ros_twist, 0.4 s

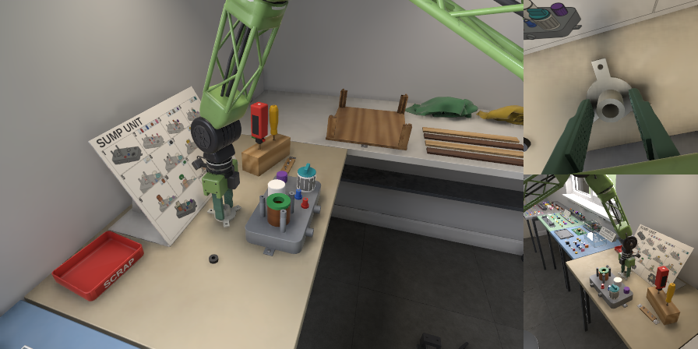R 900 61 15, 0 0 -100, 37 -93 0, 45. Camera 387 480 546, 56 -63 -53, -75 -66 -2

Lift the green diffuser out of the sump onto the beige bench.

twist: {linear: {x: -0.002, y: 0.000, z: 0.050}, angular: {x: 0.00, y: 0.00, z: 0.00}}
gripper: {position: 0.045}
